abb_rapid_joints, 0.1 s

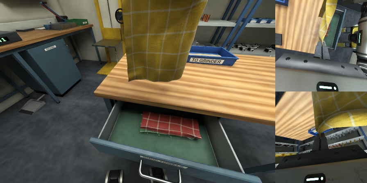R joints 156 25 -105 90 -71 109 89, 397 -165 1172, 50 -36 -79, 59 80 1, 3. L joints 133 3 -87 34 136 -115 -52, 428 7 1183, -9 -36 -93, -97 26 0, 2. Torso joints 237. Base. Head -3 43. Camera 123 -4 1116, 73 -4 -68, -5 -100 0
T_ROB_R: MoveAbsJ [156.1,25.4,-105.4,90.1,-70.8,108.8,89.3], vmax, fine, tool0;
T_ROB_R: g_MoveTo 3.0;
T_ROB_L: MoveAbsJ [133.3,2.7,-87.2,34.3,136.2,-115.5,-52.4], vmax, fine, tool0;
T_ROB_L: g_MoveTo 1.9;
Set_torso [237.2];
Set_base [0.0,0.0,0.0];
Set_head [-2.8,43.0];

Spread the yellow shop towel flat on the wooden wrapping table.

T_ROB_R: MoveAbsJ [156.9,23.0,-107.8,88.9,-70.5,109.9,92.6], vmax, fine, tool0;
T_ROB_R: g_MoveTo 0.0;
T_ROB_L: MoveAbsJ [133.3,2.8,-87.2,34.5,136.2,-115.3,-52.4], vmax, fine, tool0;
T_ROB_L: g_MoveTo 3.3;
Set_base [-0.2,0.2,0.0];
Set_head [-2.7,43.0];
